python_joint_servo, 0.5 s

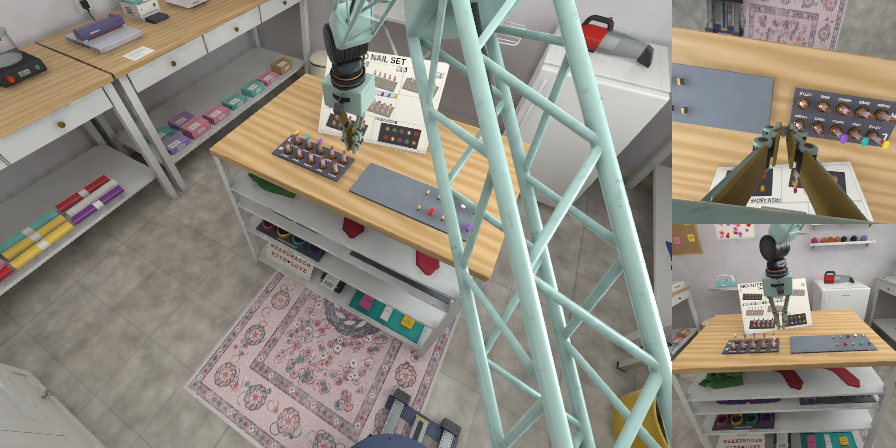R joints -42 54 78 -10 42 49, 772 622 119, 16 -1 -99, 0 100 -1, 11. Torso joints 217. Camera 44 248 778, 52 31 -80, 51 -86 0
arm.servo_j([-0.739, 0.937, 1.364, -0.175, 0.738, 0.857])
arm.gripper.move(0.011)
torso.move(0.217)

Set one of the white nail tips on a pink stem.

arm.servo_j([-0.792, 1.050, 1.128, -0.163, 0.846, 0.885])
arm.gripper.move(0.000)
